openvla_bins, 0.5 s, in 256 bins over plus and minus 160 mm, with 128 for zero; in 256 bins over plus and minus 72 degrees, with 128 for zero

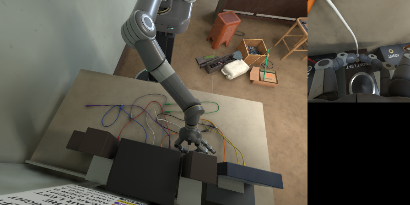R 191 277 777, 4 89 46, 96 10 -28, 4, tips 0 -18 158, 30 127 155, 0 10 161, -30 122 159. Base. Camera 863, 0 -43 -90

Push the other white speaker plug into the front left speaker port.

128 128 129 128 128 128 0 128 123 131 128 128 128 128 135 133 128 129 127 128 128 128
